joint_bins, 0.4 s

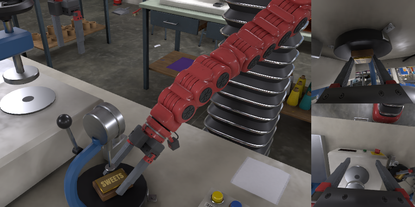R joints 73 32 -36 3 6 -35 -1, 622 -348 1050, 0 0 -100, 0 100 0, 80. L joints 10 17 -14 5 -14 -9 -6, 804 -25 848, 71 -26 -65, 34 94 0, 55. Torso joints 764. Camera 1128 316 1367, -69 -48 -55, -58 82 1

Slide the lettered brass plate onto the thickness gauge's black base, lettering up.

128 128 128 128 128 128 128 255 126 128 129 128 127 127 130 255 128
